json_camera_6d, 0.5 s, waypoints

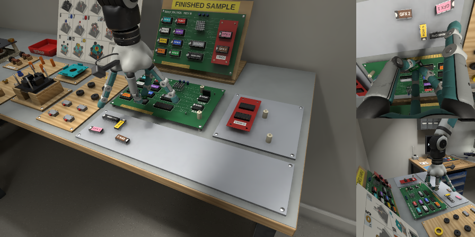R -102 -61 621, 7 77 64, -1 -64 77, 14, tips 0 -15 146, 97 -32 142, 8 12 146, -9 12 146, -94 -30 143. Camera 406, -7 -77 -64
{"arm": {"position": [-0.102, -0.061, 0.621], "rotation": [-0.997, 0.064, 0.039, -0.011, -0.637, 0.771], "gripper": 0.014, "thumb": [0.000, -0.015, 0.146], "index": [0.097, -0.032, 0.142], "middle": [0.008, 0.012, 0.146], "ring": [-0.009, 0.012, 0.146], "little": [-0.094, -0.030, 0.143]}}

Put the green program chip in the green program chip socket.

{"arm": {"position": [-0.111, -0.078, 0.678], "rotation": [-0.892, -0.236, 0.386, 0.447, -0.599, 0.664], "gripper": 0.000, "thumb": [0.000, -0.007, 0.142], "index": [0.100, -0.033, 0.140], "middle": [0.006, 0.005, 0.142], "ring": [-0.006, 0.006, 0.143], "little": [-0.090, -0.029, 0.145]}}
